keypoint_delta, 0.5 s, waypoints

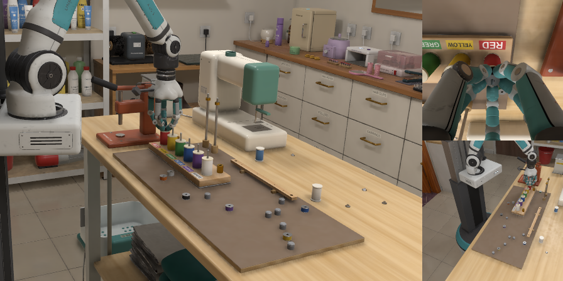R -119 510 1725, 1 100 1, 41 -1 91, 17, tips 0 -16 148, 14 -5 147, 9 14 147, -10 14 147, -16 -5 147. Camera 1410, 2 31 95, 100 -5 0

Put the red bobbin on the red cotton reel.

R500499500495501490505501512t500492499i509497500m505506500r496506500l492498500
